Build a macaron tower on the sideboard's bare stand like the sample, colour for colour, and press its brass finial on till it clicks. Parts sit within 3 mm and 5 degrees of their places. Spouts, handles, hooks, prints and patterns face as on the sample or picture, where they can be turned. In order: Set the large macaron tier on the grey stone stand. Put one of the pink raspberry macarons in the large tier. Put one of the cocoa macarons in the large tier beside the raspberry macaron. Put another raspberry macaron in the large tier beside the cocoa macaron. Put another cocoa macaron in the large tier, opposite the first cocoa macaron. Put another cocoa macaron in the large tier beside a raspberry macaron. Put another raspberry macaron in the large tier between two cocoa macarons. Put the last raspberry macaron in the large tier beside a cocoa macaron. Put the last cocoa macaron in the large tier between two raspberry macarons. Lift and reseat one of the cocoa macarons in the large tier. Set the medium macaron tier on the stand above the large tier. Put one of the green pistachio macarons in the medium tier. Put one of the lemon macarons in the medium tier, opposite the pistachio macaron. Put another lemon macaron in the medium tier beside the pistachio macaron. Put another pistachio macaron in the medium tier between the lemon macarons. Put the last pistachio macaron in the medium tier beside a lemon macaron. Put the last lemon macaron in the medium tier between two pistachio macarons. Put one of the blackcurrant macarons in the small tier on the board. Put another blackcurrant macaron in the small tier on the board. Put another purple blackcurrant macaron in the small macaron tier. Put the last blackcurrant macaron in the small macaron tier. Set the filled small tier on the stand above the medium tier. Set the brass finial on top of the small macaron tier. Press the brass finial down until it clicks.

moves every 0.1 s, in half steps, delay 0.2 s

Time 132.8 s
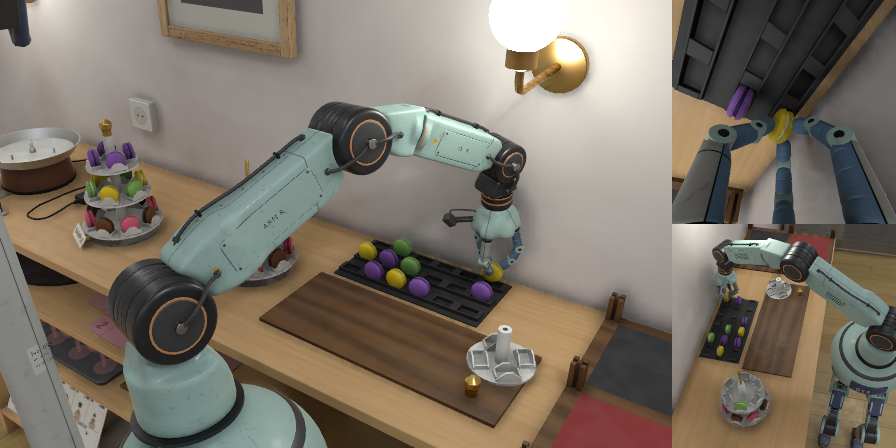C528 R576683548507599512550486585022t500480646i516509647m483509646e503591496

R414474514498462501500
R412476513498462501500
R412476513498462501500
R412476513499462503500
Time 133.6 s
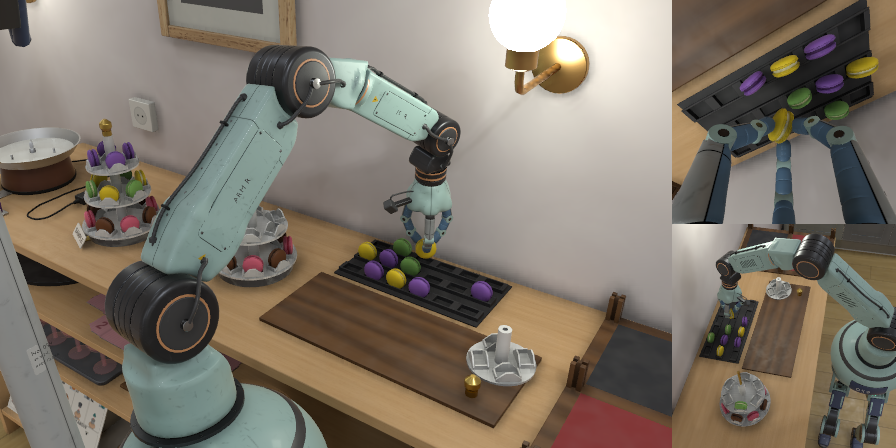C528 R541672553500599514500486599022t500480646i516509647m483509646e482571496

R409476517499462503500
R410476514498462501500
R412476513498462501500
R413476515500464500500
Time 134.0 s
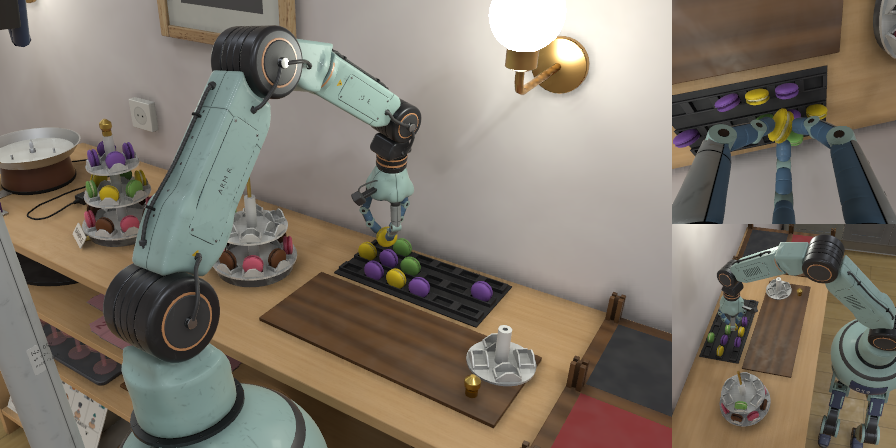C528 R521667556496599512472487595022t500480646i516509647m483509646e471564495

R413476517500464500500
R411478516499462503500
R411478516499462503500
R413476515500462500500
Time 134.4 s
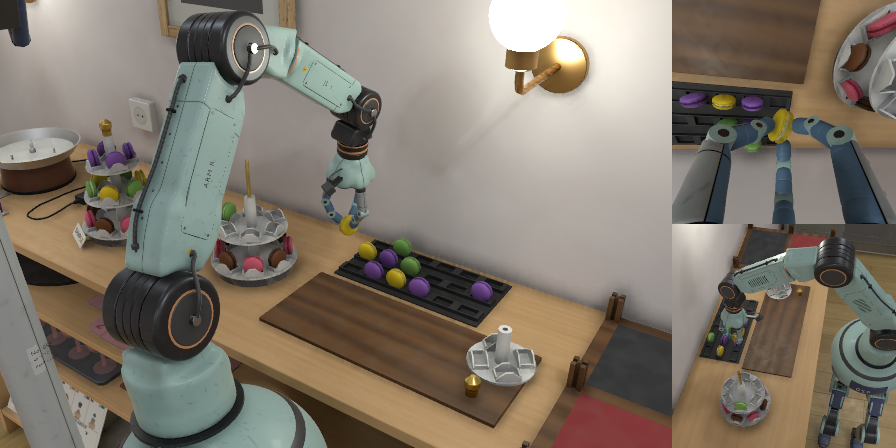C528 R501662560494599511446488583022t500480646i516509647m483509646e459558493

R411476516500462500500
R409480517498462501500
R411484516498464501500
R419486515501466502500
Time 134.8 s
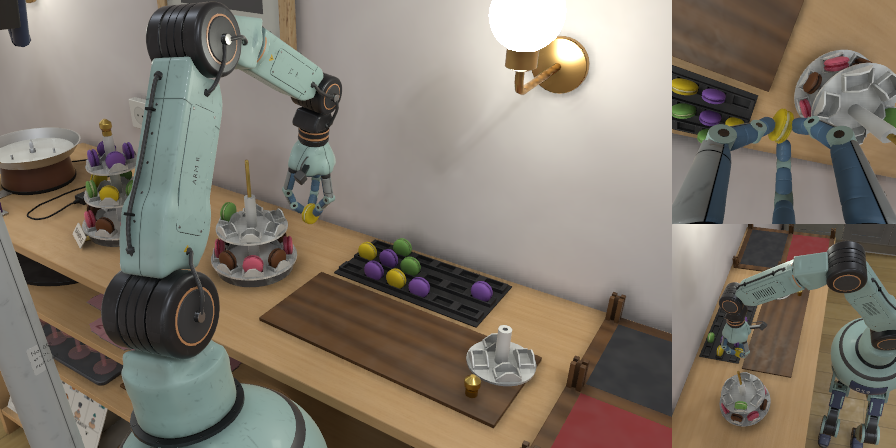C528 R481657563491599508424488564022t500480646i516509647m483509646e450555491

R439492510501474502500
R463496506500484500500
R482498504
hold
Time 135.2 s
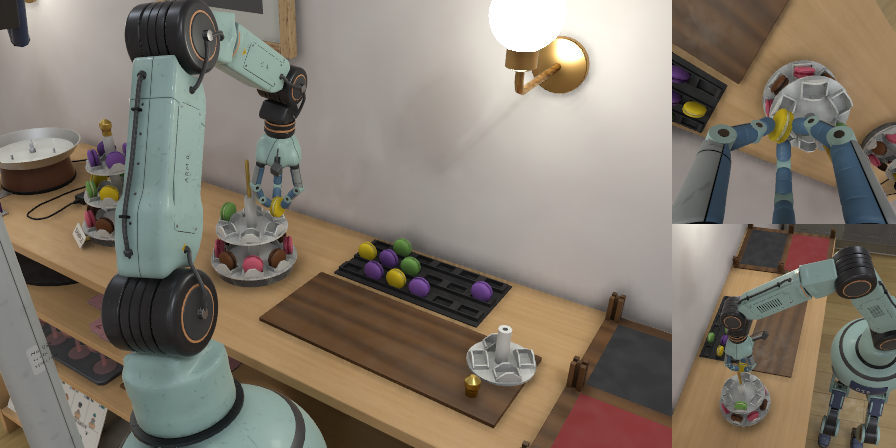C528 R466655565489599505412488546022t500480646i516509647m483509646e443554490

hold
Rt500504499i497497499
hold
hold
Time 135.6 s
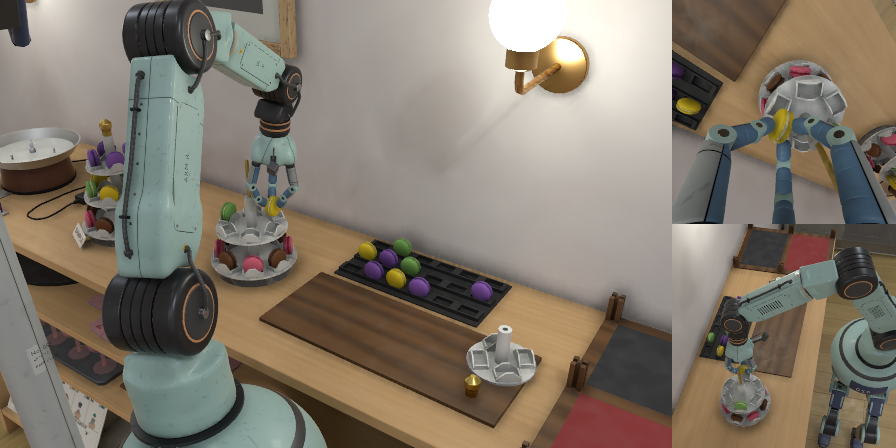C528 R464654565489599505411488544022t500480646i516509647m483509646e442554490

hold
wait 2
R500510500
R498520501499500498500
R498532501
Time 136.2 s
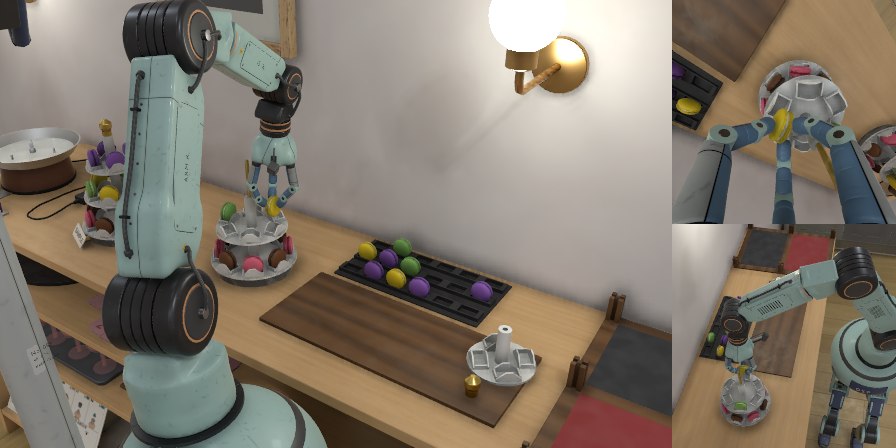C528 R464654565489599505411488545022t500480647i516509647m484509646e442554490

R500538500499500498500
R500534500
R500524500
R500512500
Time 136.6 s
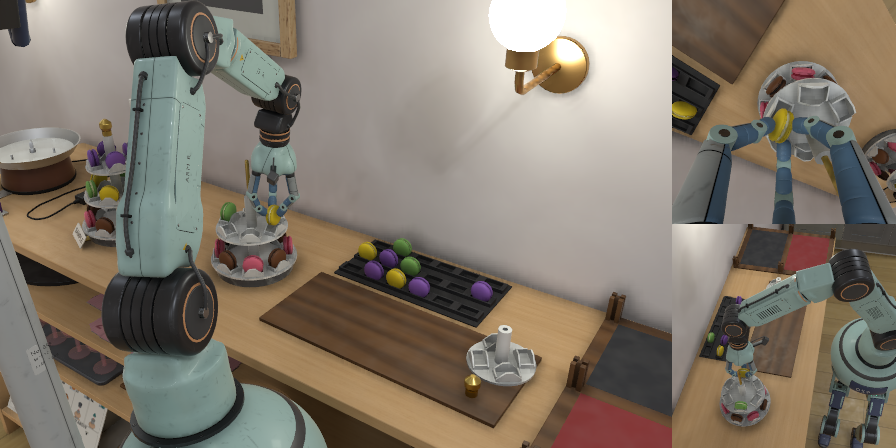C528 R464661565490599505411489545022t500480647i516509647m484509646e442555492

R500504500
hold
hold
Rt500502499i497497498m502498499
Rt500501500i499499500m501499500
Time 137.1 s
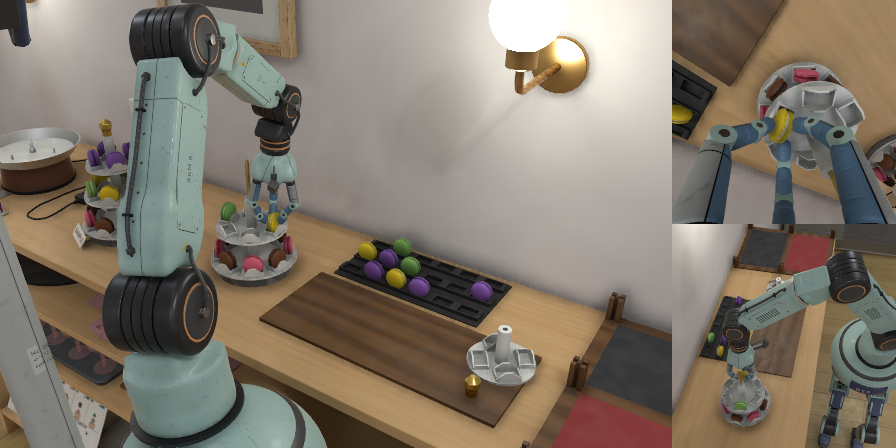C528 R464664566491599505411490545022t500480647i516509647m484509646e443556494

Rt500499500i501501500m499501500
Rt500497500i503502500m497502500
Rt500496500i504502500m497502500
hold
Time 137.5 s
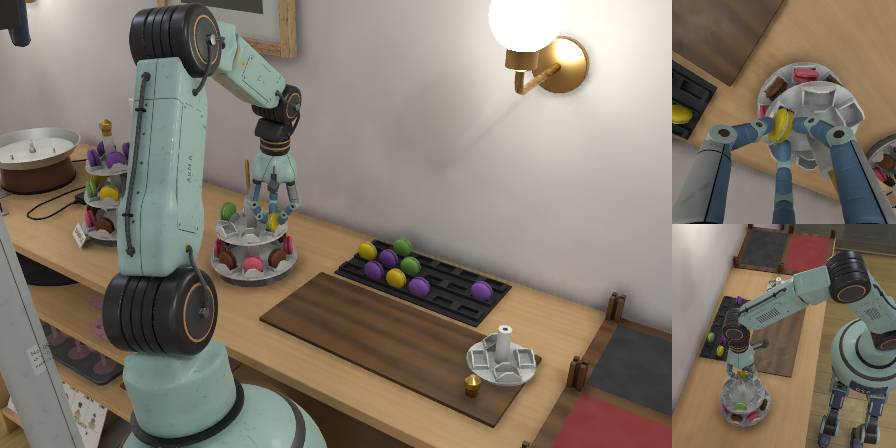C528 R464664566491599505411490545024t500479647i517510647m483510647e443556494

Rt500499500i503501500
hold
R500496500
R500486500
R500474500
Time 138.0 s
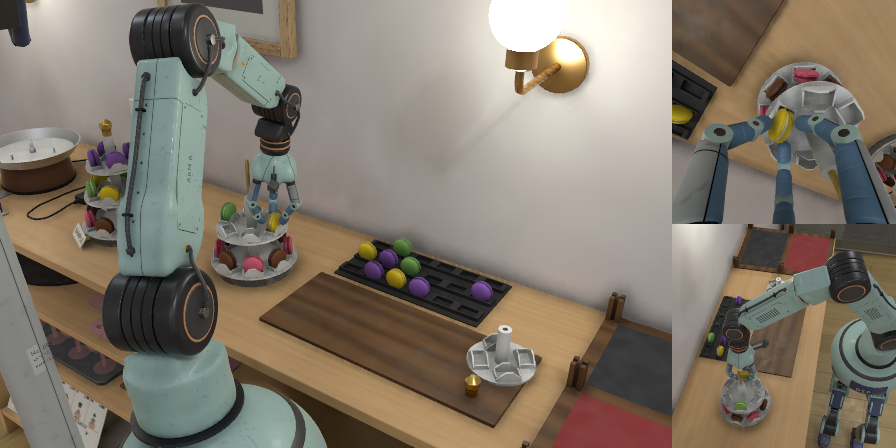C528 R464664566491599505411490545031t500476647i521512647m480511647e443556494

R504470498500498500500
R512472497499496498500i499500500
R537486490498494496500
R562504483500492496500
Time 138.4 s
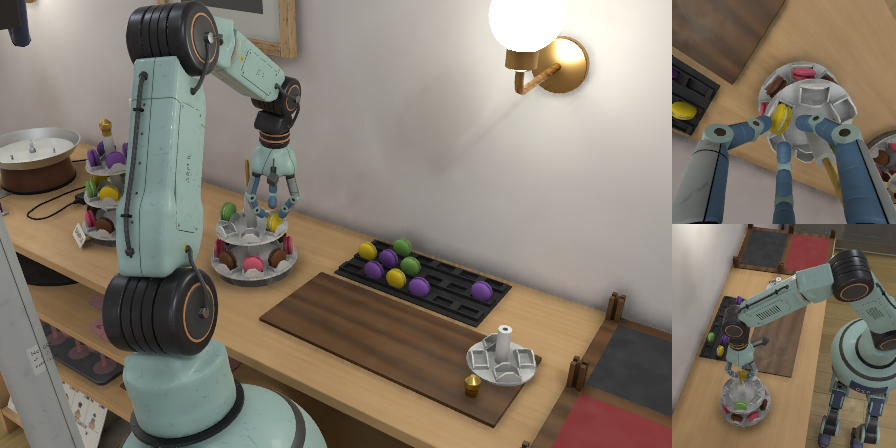C528 R464659565491599505411490544031t500476647i521512647m480511647e442555492

R584516477500490496500
R599522471499488494500
R601526472501486493500
R601532472500486491500
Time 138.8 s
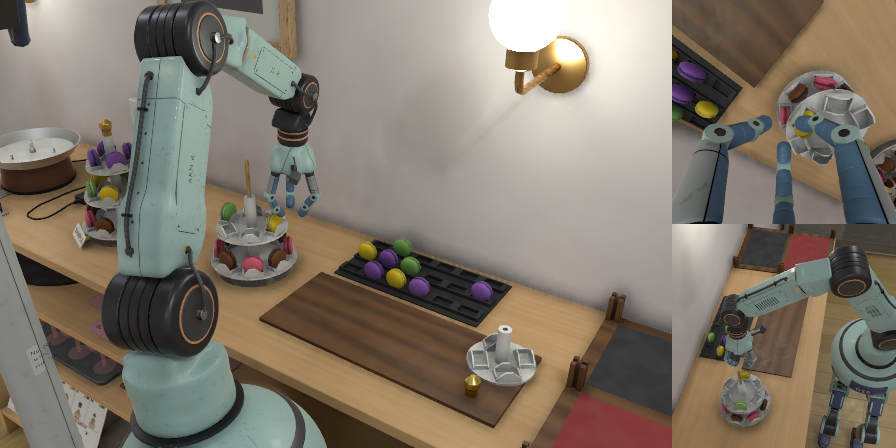C528 R477659562493600504408492539031t500476647i520512647m480511647e447555491

R601536472500486491500
R600540473500488491500
R599544471501488493500
R595546472501488493500
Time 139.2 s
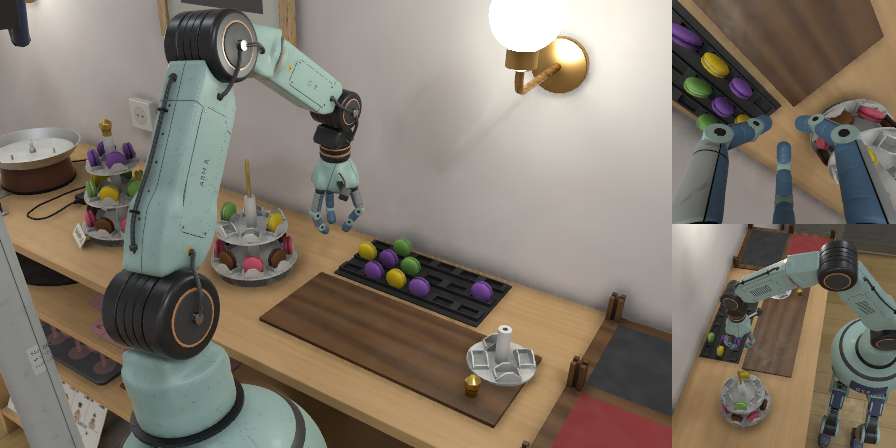C528 R499666556498600504404497529031t500476647i520512647m480511647e457558493

R588546476501488493500
R576544479501490493500
R555534486499494494500
R533522491500496496500
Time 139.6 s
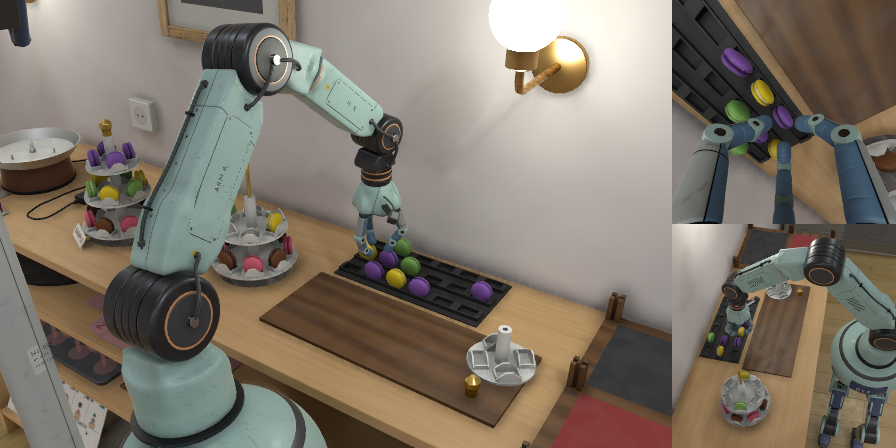C528 R522677550502600505402501519031t500476647i520512647m480511647e471565496

R514510496
hold
R500500500
hold
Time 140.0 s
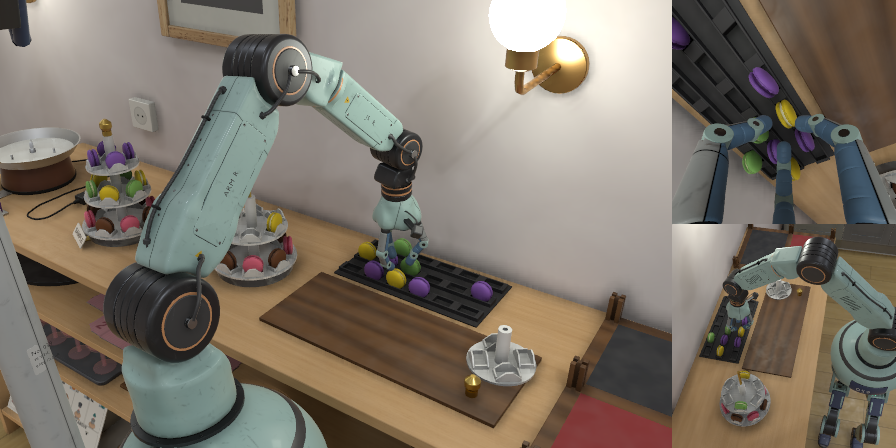C528 R528681548504600505401503516031t500476647i520512647m480511647e474567497

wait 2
R500506500t500498500i503502500m497502500
R500514500
R500526500
R500532500
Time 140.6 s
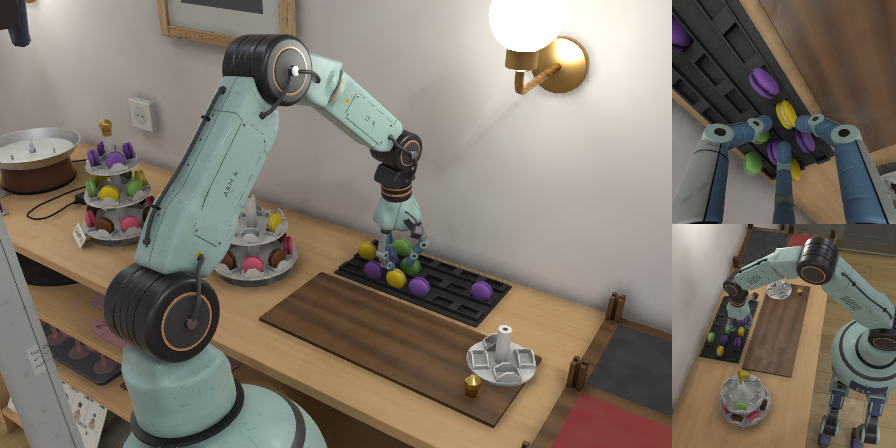C528 R528681548504600505401503516032t500476647i520512647m480512647e474567497

R500528500
R500520500
hold
hold
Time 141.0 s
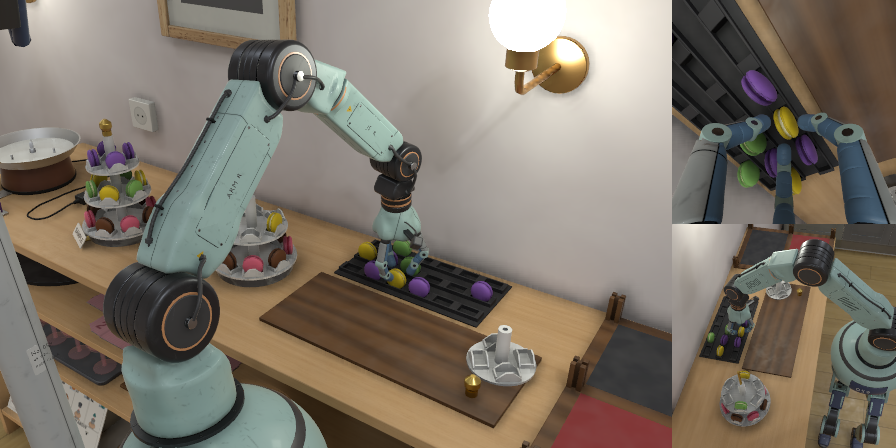C528 R528687548504600505401503516037t500474647i523514647m477513647e476570499

hold
R500500500t500506500i495497500m505497500
hold
Rt500506500i495497500
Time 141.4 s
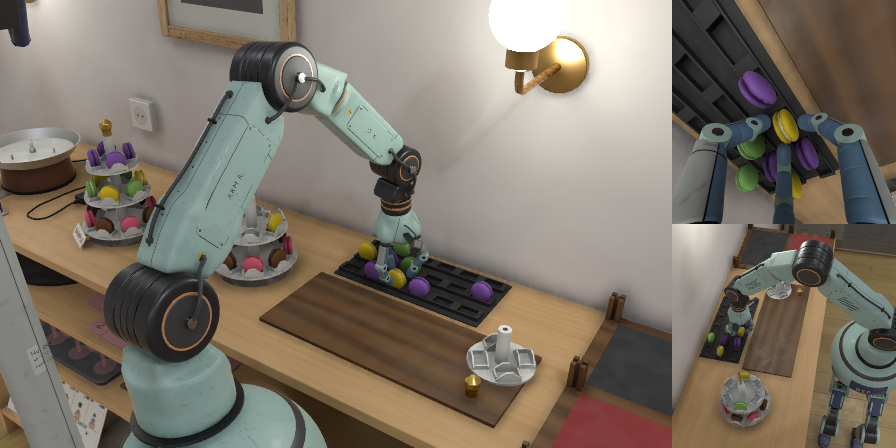C528 R528688548504600505401503516037t500474647i523514647m477513647e476570500

Rt500506500i494497500m505497500
Rt500506500i495497500m505497500
Rt500501499i498499499m503498499
Rt500504497i495496496m505497497
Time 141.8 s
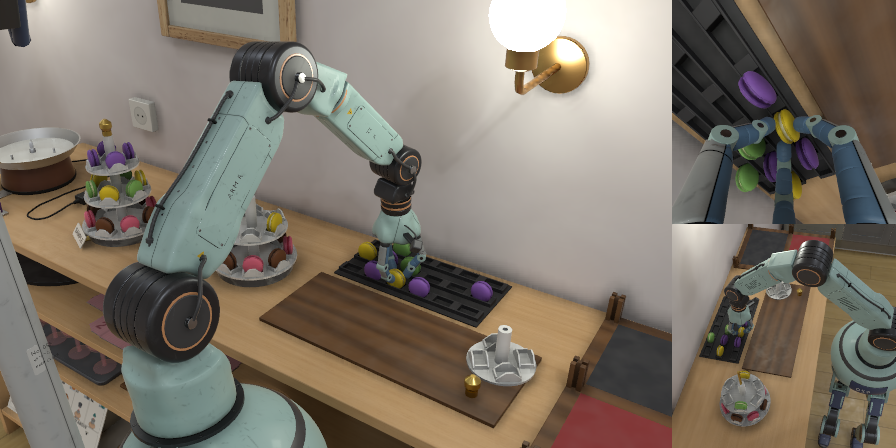C528 R528688548504600505401503516024t500481647i517510648m482510647e476570500

Ri494496496
R500494500
R500480500t500504499i495497498m504498498
R492466497
R478452495500504500500
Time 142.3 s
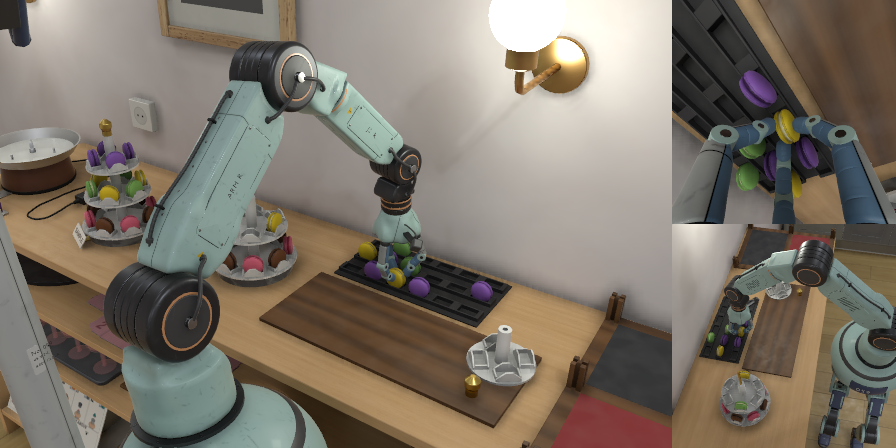C528 R528687548504600505401503516022t500482646i517510647m483509646e476570499

R454446495500506500500
R426450496500508500500
R407454498500508500500
R400460501498508501500
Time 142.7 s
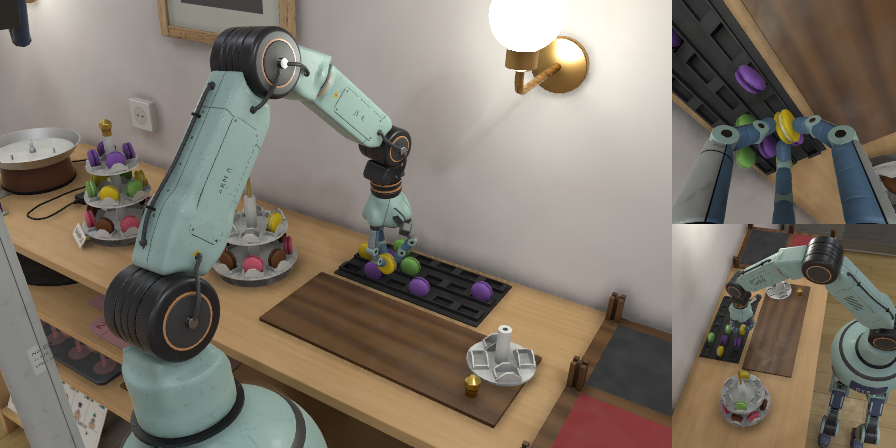C528 R521677547505600505402504519022t500482647i517510647m483509646e470564495

R399464504499508503500
R399466504499508503500
R398464502500508500500
R399464504500508500500
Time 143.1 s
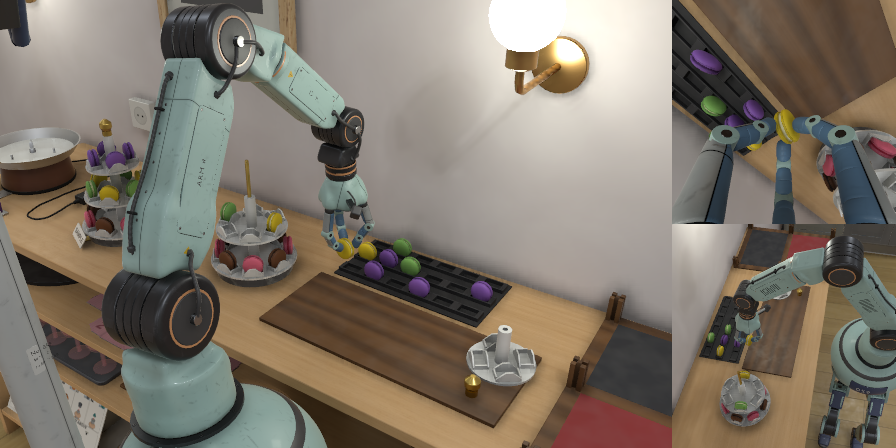C528 R499668547505600505403504526022t500482647i517510647m483509646e455555489

R399464504501508502500
R399464504499508503500
R400466506499508503500
R399470510501508502500
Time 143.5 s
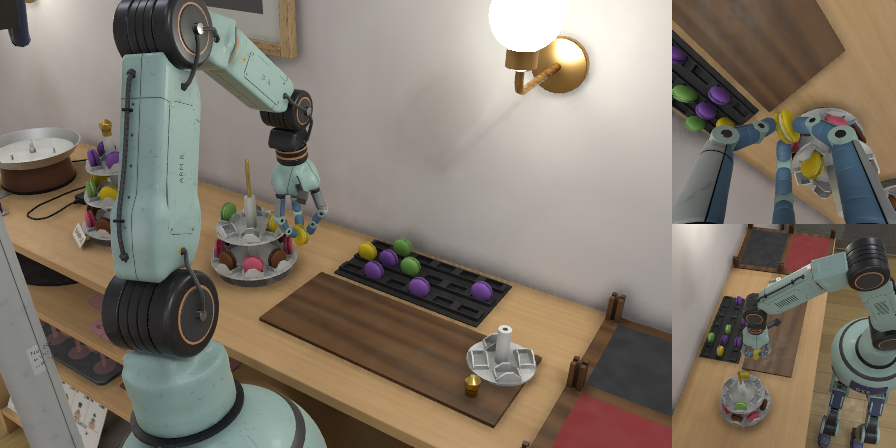C528 R477661548506600505405504532022t500482647i517510647m483509646e442549482

R398476517501508502500
R399484528498508501500
R410492545498510501500
R431500562501512502500m505499498
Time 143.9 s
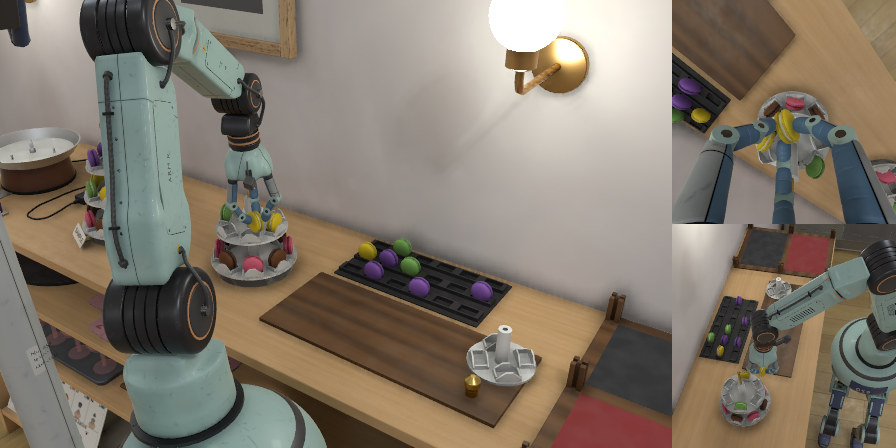C528 R455654550506600505407504537022t500482647i517510647m483509646e433547475

R455504560501508502500
R475504542501506502500
R487500525
hold
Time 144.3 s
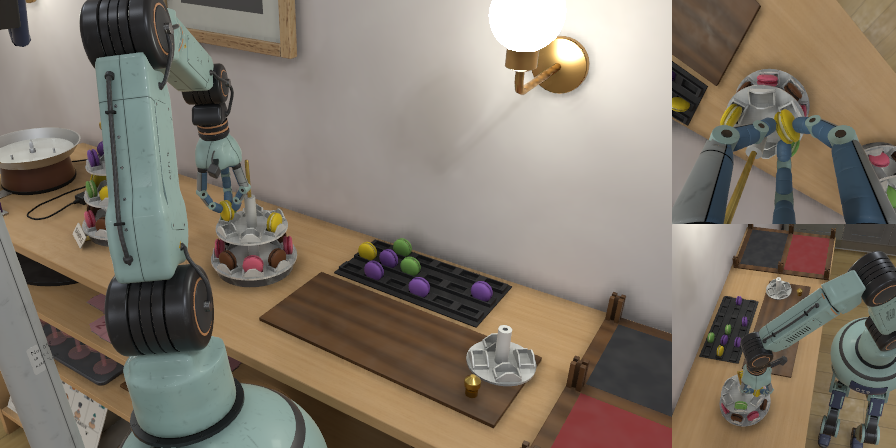C528 R442654562507600503410505544022t500482647i517510647m484510646e430550482

hold
hold
R502510499
R504522498500498500500
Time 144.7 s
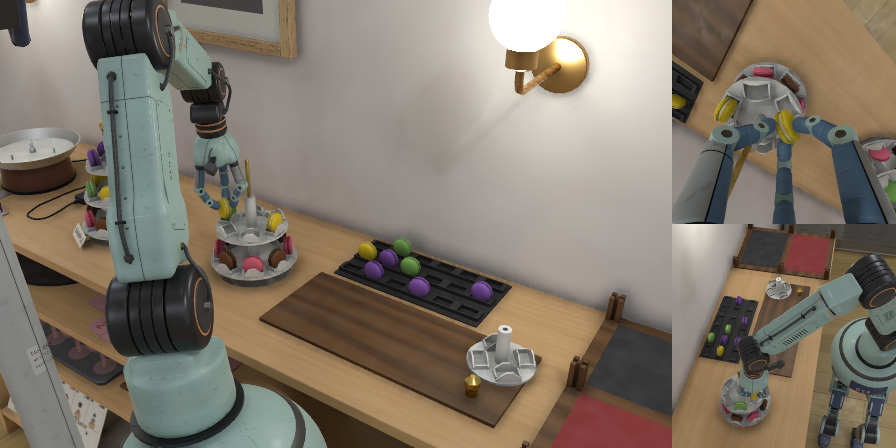C528 R440654564506600504411504545022t500482647i517510647m484510646e430551485

R504532500
R503538501
R500534500
R500526500
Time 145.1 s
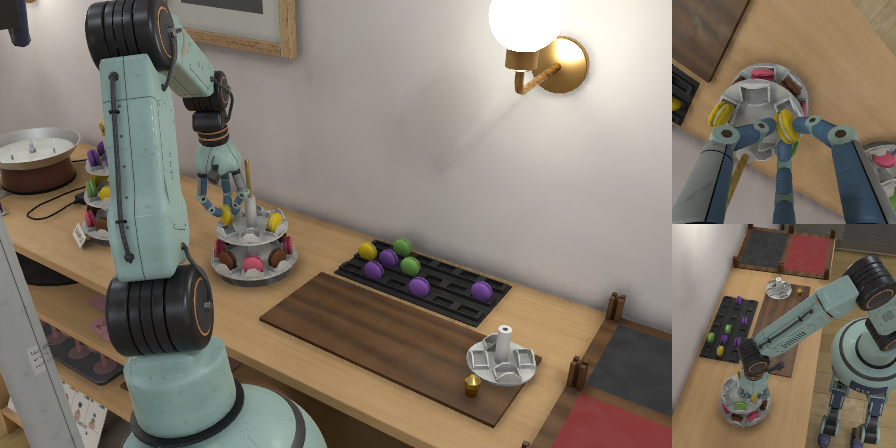C528 R441660564506600504410504544022t500482647i517510647m484510646e430552486

R500514500
hold
hold
Rt500503499i496498499m503499499
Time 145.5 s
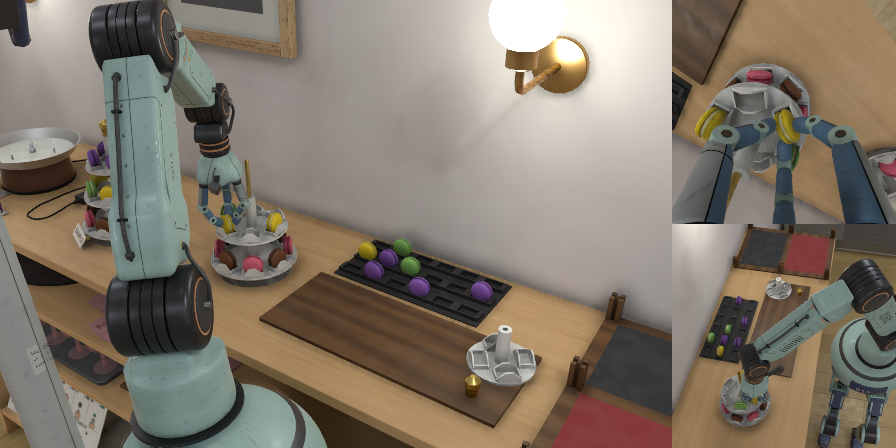C528 R441664564506600504410504544022t500482647i517510647m484510646e430554489

Rt500501500i499499500m501500500
Rt500499500i501500500m499501500
Rt500497500i503501500m497502500
Rt500496500i503502500m496502500
hold
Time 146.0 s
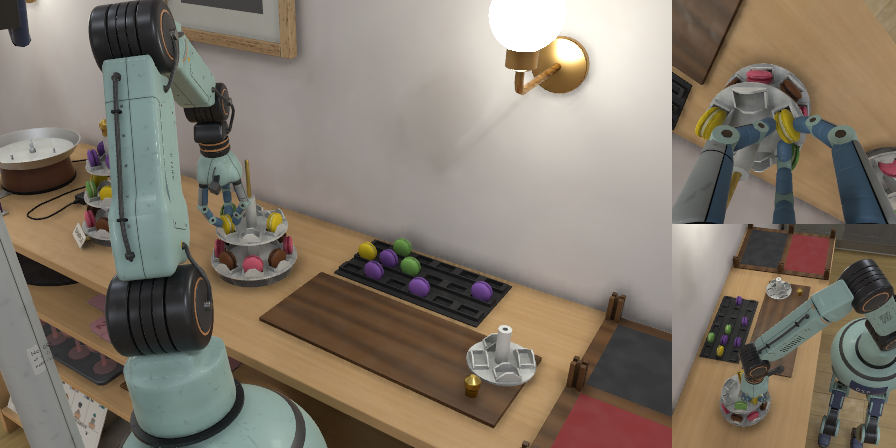C528 R441664564506600504410504544024t500481647i518510647m483510647e430554489

Rt500497500m499500500
hold
R500498500
R500486500i500500499
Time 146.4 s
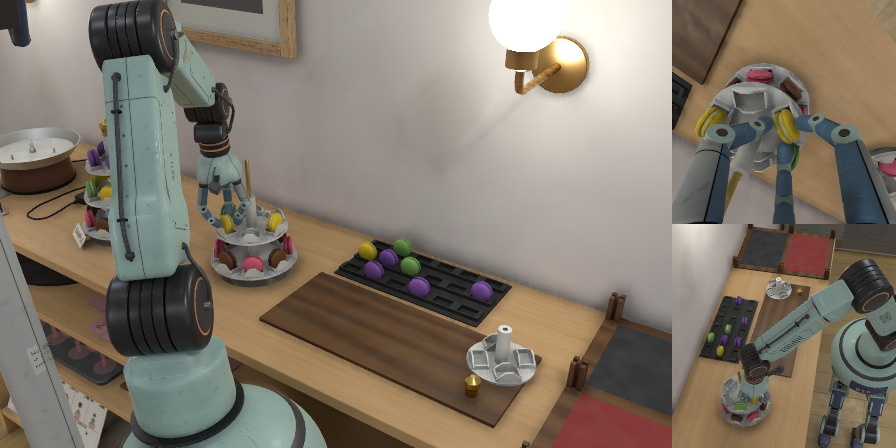C528 R441664564506600504410504544031t500477647i521512647m480512647e430554489

R500474500
R502468495500498500500
R507468486500496500500
R518476463500494500500
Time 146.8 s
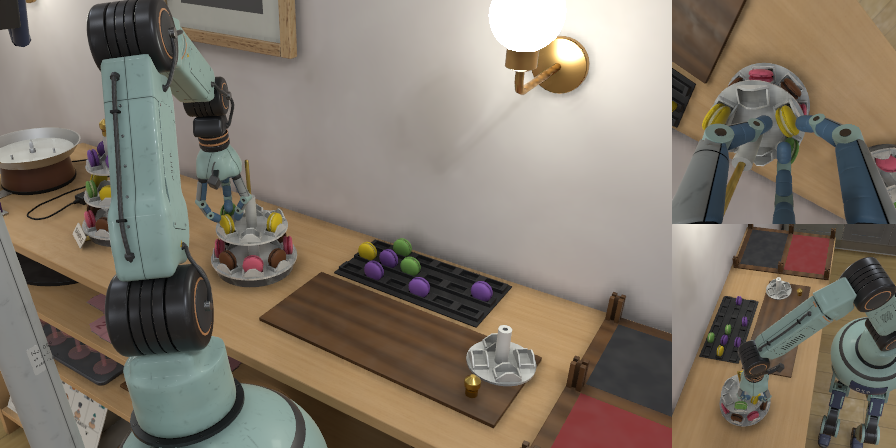C528 R441660564506600504410504544031t500476647i521512647m480512647e430553488

R535484442500490500500
R562492439501488497500
R585500451501488497500
R598510480501488497500
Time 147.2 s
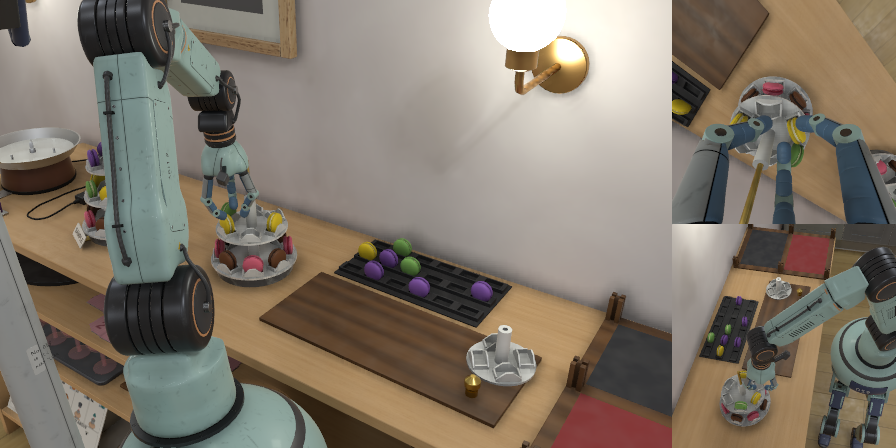C528 R447656555506600505408504538031t500476647i521512646m480512647e431549479

R606520507501488497500
R606528527499490498500
R606532536499492498500
R603532539501492497500
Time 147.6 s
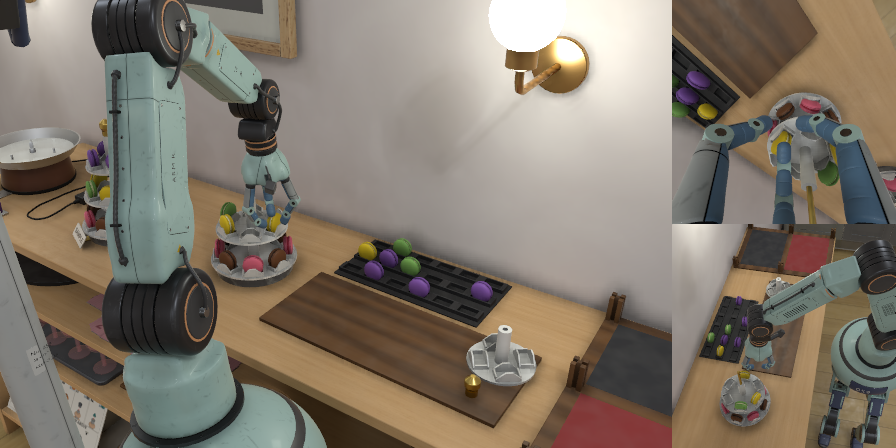C528 R471659553506600507404504529031t500476647i521512646m480512647e439549482

R600532541503490497500
R599534543503490497500
R599536543503490497500
R599536543501490497500
